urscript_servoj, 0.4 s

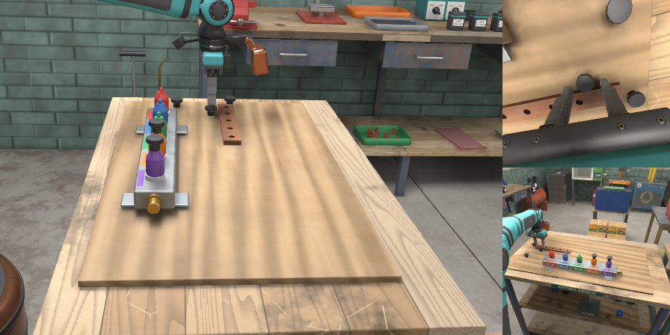R joints -17 14 88 0 78 13, 765 212 60, 0 0 -100, -6 100 0, 43. Camera 789 -1309 525, 5 92 -40, 100 -4 5
servoj([-0.2928, 0.2433, 1.5354, -0.0001, 1.3627, 0.2330])
rq_move(156)

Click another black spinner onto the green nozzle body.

servoj([-0.2907, 0.2414, 1.5403, 0.0014, 1.3581, 0.2308])
